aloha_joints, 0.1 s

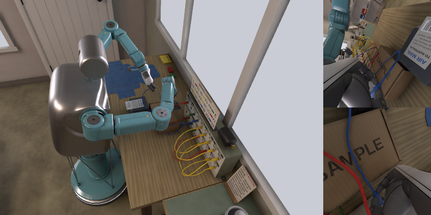R joints 96 5 -87 75 64 -84 -34, 594 -23 834, 41 -59 -70, 0 77 -64, 2, tips 17 34 107, 18 58 108, 7 45 63. L joints 133 55 -122 131 82 -32 -15, 468 126 912, 42 1 -91, -4 100 -1, 2, tips 17 -35 106, 18 -58 107, 6 -45 63. Torso joints 191. Base. Camera 206 -841 1800, 22 65 -73, 96 -29 3
[2.318, 0.957, -2.125, 2.293, 1.427, -0.553, -0.260, 0.02, 0.017, -0.035, 0.106, 0.018, -0.058, 0.107, 0.006, -0.045, 0.063, 1.670, 0.082, -1.522, 1.302, 1.109, -1.463, -0.597, 0.02, 0.017, 0.034, 0.107, 0.018, 0.058, 0.108, 0.007, 0.045, 0.063, 0.191, 0.000, 0.000, 0.000]

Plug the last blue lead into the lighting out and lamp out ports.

[2.318, 0.957, -2.125, 2.293, 1.428, -0.554, -0.261, 0.00, 0.017, -0.037, 0.104, 0.020, -0.053, 0.105, 0.006, -0.045, 0.063, 1.653, 0.139, -1.524, 1.328, 1.100, -1.442, -0.623, 0.00, 0.017, 0.039, 0.105, 0.019, 0.052, 0.105, 0.007, 0.044, 0.063, 0.191, 0.000, 0.000, 0.000]
